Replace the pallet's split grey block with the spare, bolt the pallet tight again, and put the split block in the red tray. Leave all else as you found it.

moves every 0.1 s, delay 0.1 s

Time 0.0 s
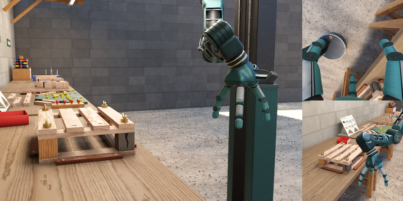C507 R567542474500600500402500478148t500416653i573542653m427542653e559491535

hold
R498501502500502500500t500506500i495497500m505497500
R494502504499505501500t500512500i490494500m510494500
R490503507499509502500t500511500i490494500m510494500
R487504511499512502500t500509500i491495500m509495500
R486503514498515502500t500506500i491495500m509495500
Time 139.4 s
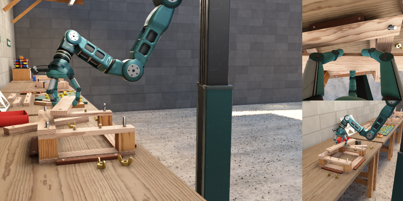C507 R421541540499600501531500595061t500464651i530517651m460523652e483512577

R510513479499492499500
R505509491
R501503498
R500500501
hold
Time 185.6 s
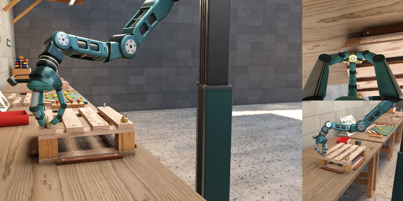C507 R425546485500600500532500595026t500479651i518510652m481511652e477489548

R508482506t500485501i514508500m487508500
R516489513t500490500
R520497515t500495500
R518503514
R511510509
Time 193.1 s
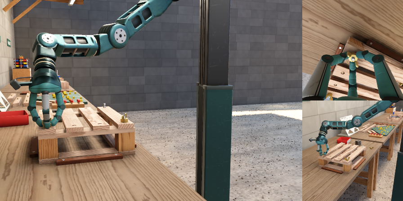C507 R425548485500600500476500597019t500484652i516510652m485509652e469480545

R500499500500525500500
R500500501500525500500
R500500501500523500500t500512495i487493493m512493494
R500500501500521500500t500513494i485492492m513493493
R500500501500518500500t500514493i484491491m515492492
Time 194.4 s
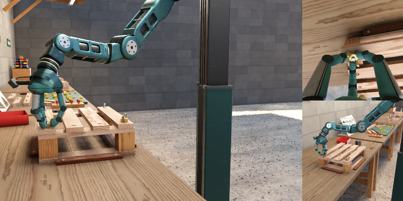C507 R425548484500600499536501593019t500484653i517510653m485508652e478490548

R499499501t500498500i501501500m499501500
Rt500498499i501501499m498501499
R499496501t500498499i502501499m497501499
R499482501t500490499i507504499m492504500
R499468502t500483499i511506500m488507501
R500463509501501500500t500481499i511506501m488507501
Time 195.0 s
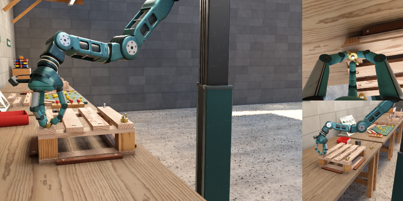C507 R425545485500600499537500593029t500478652i521512652m481511651e478490548

R501467519501502500500t500491500i506504501
R503480534500504500500t500499500
R504493547500506500500t500503501
R504499555501507499500
R503500557501507499500
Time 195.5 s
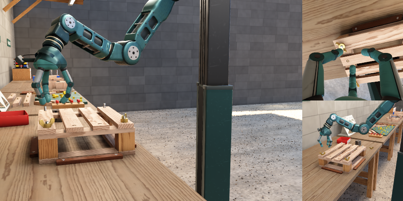C507 R426531498499600499542501591054t500463652i530517653m470517652e481496556

R504501557500507499500
R504502557500507500500
R504501557501507500500
R504501557501507499500
R504501556501507499500
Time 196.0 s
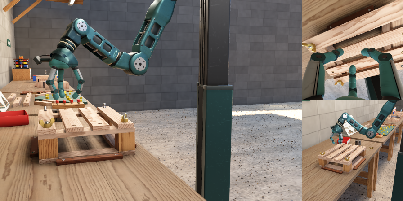C507 R428531529499600499554501584054t500464653i530517653m470518652e488506572

R503501556501507499500
R503500556501506500500
R503500556501506500500
R504500556501507500500
R504501556501507499500
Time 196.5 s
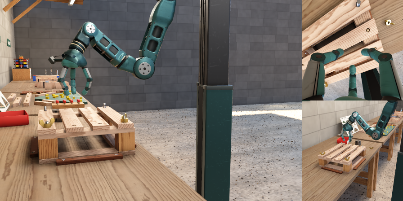C507 R430531559500600499564501577054t500464653i530517653m470518652e495510585

R503501556500507499500
R503500556500507500500
R503500556501507500500
R504500556501507500500
R504500556501507500500
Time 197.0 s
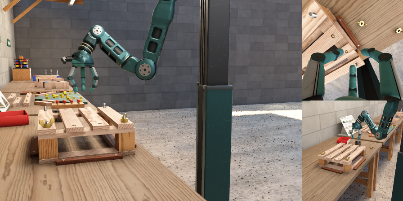C507 R432531589500600499573501568054t500464653i530517653m470518652e498511594

R503500556501507500500
R503501556501507499500
R503504556501507499500
R503509555501507500500
R504515553501507500500
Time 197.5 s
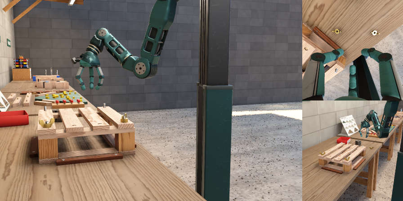C507 R434532620500600499582500558054t500464653i530517653m470518652e497510604

R504524549501506500500
R503533543501505500500
R502542532501504500500
R501547522
R500543511501501500500
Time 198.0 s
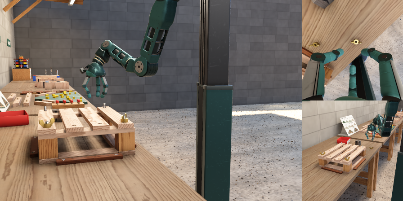C507 R435547644500600499587500549054t500464653i530517653m470518652e497509611

R500532504
R500517501
R500506500
hold
hold
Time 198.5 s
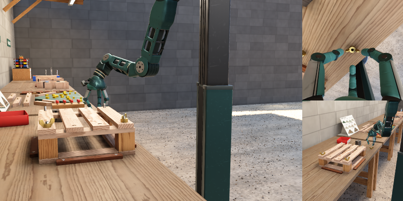C507 R435561647500600500588500548054t500464653i530517653m470518652e499509611

hold
R500513499500501500500t500506500i495497500m504498500
R500527499500502501500
R501532499t500506500m504498500
R500526500500501500500t500502499i498499499m501499499
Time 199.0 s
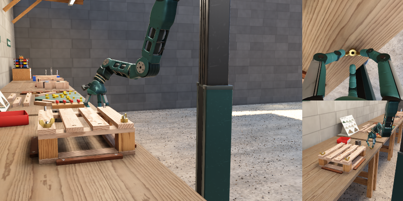C507 R435568647500600500589500546045t500470653i526515653m472516652e499509610

R500515500t500505498i494496497m506497498
R500505500t500501500i499500500m502499500
hold
Rt500498501
Rt500502500i499499500m501499500
Rt500508500i493496500m506497500
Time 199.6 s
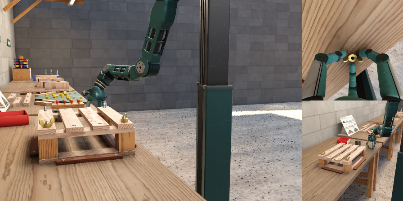C507 R435574647500600500589500546040t500472652i524514652m475514652e499509611

Rt500512500i490494500m509495500
Rt500511500i490494500m509495500
Rt500505500i495497500m504498500
Rt500501500i498499499
Rt500505497i493496496m506497497
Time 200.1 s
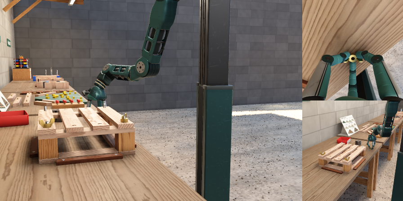C507 R435574647500600500589500546021t500483653i516509653m483510653e499509611

Rt500510495i487493493m512493494
R500499500t500512494i484491491m515491492
R500494500
R500486500
R500471498
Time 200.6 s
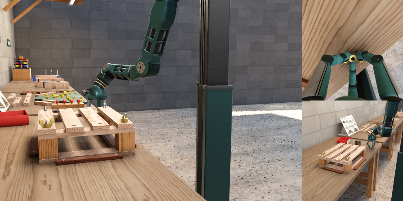C507 R435572647500600500589500546018t500484652i515509652m484509652e499509610

R501458495
R503451490500499500500
R505450483500497500500
R508454474499496500500
R511460466499496499500
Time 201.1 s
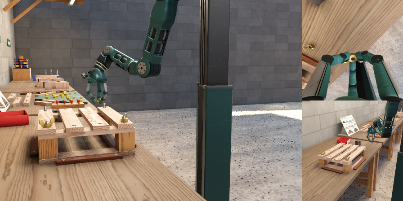C507 R437549642499600501588501548018t500484652i515509652m484509652e500510609

R513470458500494499500
R514478452500493499500
R515487449499493500500
R516494448499493500500
R517498447499493499500
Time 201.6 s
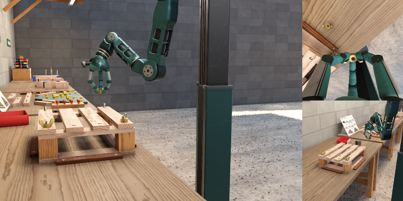C507 R444536618499600500582500558018t500484652i515509652m484509652e506513600

R516499447499493499500
R515500448499493500500
R515500450499494500500
R513500459499495500500
R510500470499496500500
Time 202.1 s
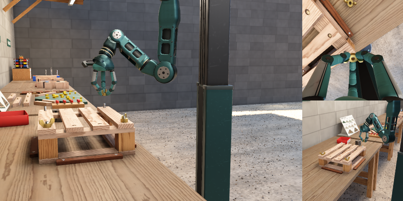C507 R453536590500600500574500567018t500484652i515509652m484509652e519514591

R505500485
R501500495
hold
hold
hold
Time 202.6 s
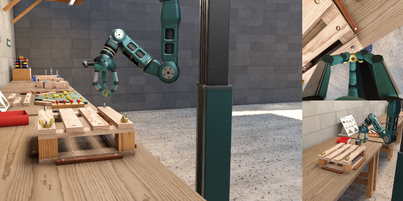C507 R455536584500600500572500569018t500484652i515509652m484509652e522514590

R497507501500499500500
R494514502
R495517501
R498515500
R500513500
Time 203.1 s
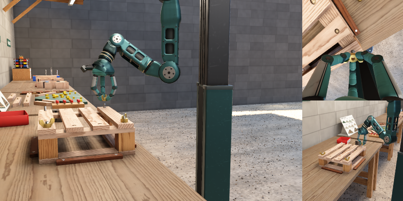C507 R453541585500600500572500570018t500484652i515509652m484509652e523514590

R500510500
R500506500
hold
hold
hold
R500503500t500505498i492495496m507496497
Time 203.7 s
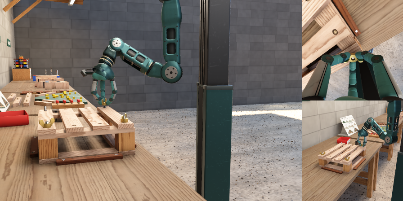C507 R453545585500600500572500570018t500484652i515509652m484509652e526514590

R500505500t500499500i499500500m501500500
R500504500i501500500m499500500
Rt500499500i501501500m499501500
Rt500498500i502501500m498501500
R500499500t500497500i502501500
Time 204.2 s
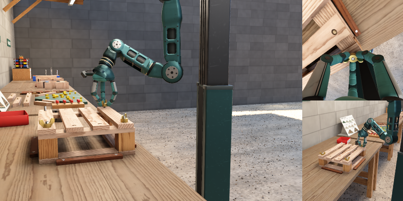C507 R453546585500600500572500570022t500482652i517510653m482510652e526514590

R500490500t500491500i507504500m493504500
R502482500t500486500i511506500m488507500
R510483502t500483500i514508500m486508500
R519490504m491505500
R525497505m495503500
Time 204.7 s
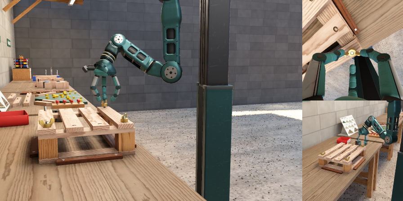C507 R456540585500600500572501570053t500465652i529517653m470517653e525514590

R524503505
R515510503
R503514500
R492510497
R485504496
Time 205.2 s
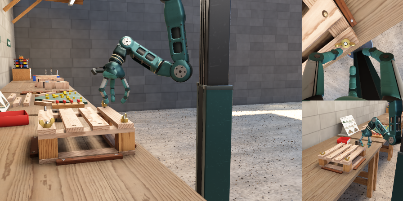C507 R463544587500600500572500570060t500462652i533519653m467519653e535513588

R478501504
R476500515
R487500526
R504500530
R521500520
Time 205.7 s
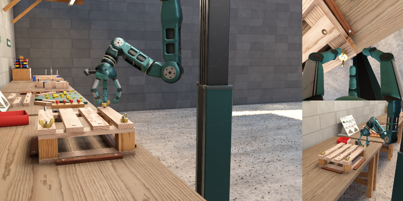C507 R455544593500600499571500570061t500460653i533519653m467519653e526514589

R531500505
R528500487
R517501473t500503500
R497501469t500502500
R479501475
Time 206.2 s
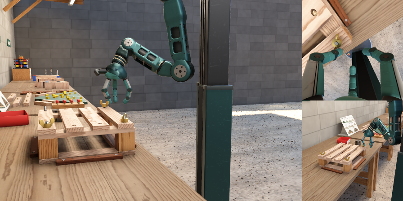C507 R466545590500600500572500570059t500464652i533519653m467519653e536513586

R469501494
R470500512500500500500
R485500526t500497501
R503500531t500498500
R521500522t500499500
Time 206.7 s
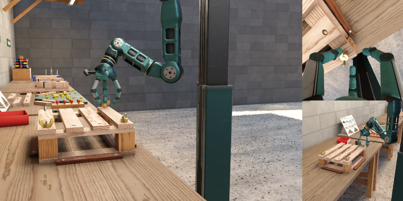C507 R455545593500600500572500570061t500461653i533519653m467519653e526514589

R531500507
R528500488t500503499
R517501474
R499501469t500503499
R482501474
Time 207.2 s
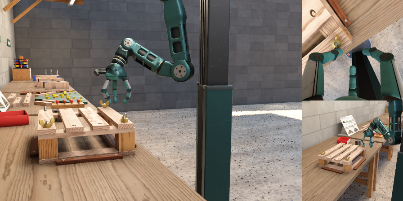C507 R466545590500600500572500569059t500463652i533519653m467519653e536513586

R471500492
R470501510
R482501524t500497501
R500500530
R519499523t500499501
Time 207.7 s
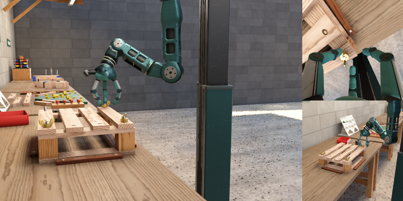C507 R455545592500600500572500570061t500461652i533519653m467519653e526514589

R530500510
R529501490t500503500
R520501475
R501500469t500503499
R483500473
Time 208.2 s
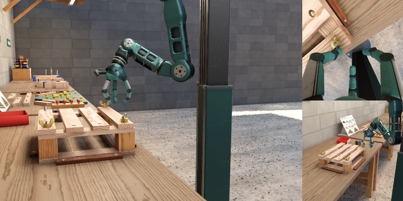C507 R466545591500600500572500569059t500463653i533519653m467519653e536513585

R471501489
R470501508
R481500524t500497501
R498500531t500497501
R517500524
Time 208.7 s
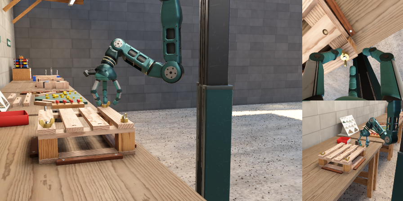C507 R455545592500600500572500570061t500461653i533519653m467519653e527514589

R529500511
R529500492t500502499
R521501477t500503499
R503501471t500503499
R487501473
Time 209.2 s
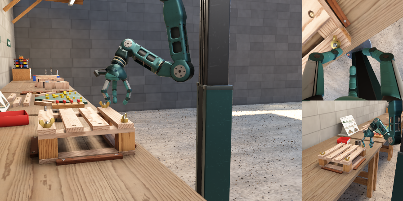C507 R466546591500600500572500569060t500462652i533519653m467519653e536513585

R481500483
R484500495
R491500501t500497501
R497500501
Rt500496501
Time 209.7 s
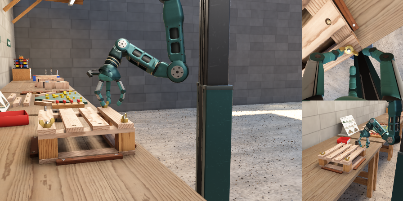C507 R459546586500600500572500570059t500464652i533519653m467519653e532514589

hold
R498500500500499500500t500502500i497498500m503498500
R496501500500493500500t500505500i495497500m505497500
R495501499500487500500t500505500
R495501499500483500500t500505500i495497500m505497500
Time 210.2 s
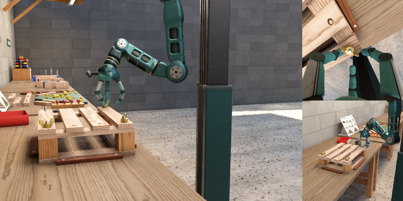C507 R458546586500600500566500575053t500465652i530517653m470517653e531514589

R494501499500483500500t500505500i495497500m505497500
R494501499500483500500t500505500i495497500
R495501499500483500500t500505500i495497500m505497500
R495502499500483500500t500505500i495497500m505497500
R495502499500482500500t500505500i495497500
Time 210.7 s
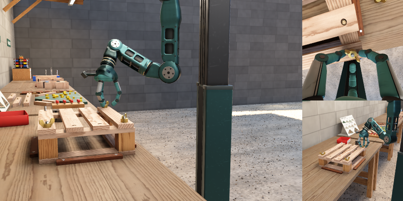C507 R456546585499600500540500592037t500473652i523513653m476514653e523514590

R496503499500482499500t500505500i495497500m505497500
R496503499500484500500t500505500i495497500m505497500
R498502500500490500500t500505500i495497500m505497500
Rt500505500i494497499m505497500
R500500500t500505500i499499499m505497500
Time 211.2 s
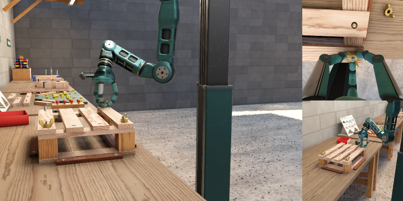C507 R454547585499600500515500599023t500480653i517510653m483510653e517514591

Rt500506499m500500499
Rt500507499m500500499
R499501500500502500500t500503499i498499499m503499499
R500500500500508500500t500506497i491495496m510494496
R500500501500515500500t500510494i485491492m516491492
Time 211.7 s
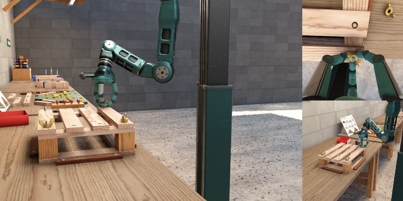C507 R454548584500600500517500599021t500483653i518510653m484509653e517514591

R499500501500520500500t500514492i480489489m519489489
R499500501500522500500t500514493m518490490
R499500500500522501500t500512494i484491491m516491491
R499500500500522501500t500514493i482490490m517491490
R499500501500521500500t500513494
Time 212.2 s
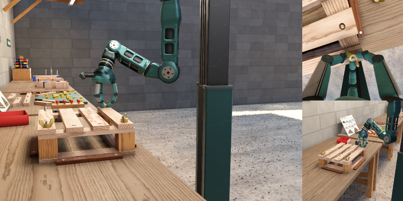C507 R454548584500600500551500586018t500484652i516509652m486508652e523514590

R499500501500519500500
R499500501500516500500
R499500501500513500500
R499500501500508500500
hold
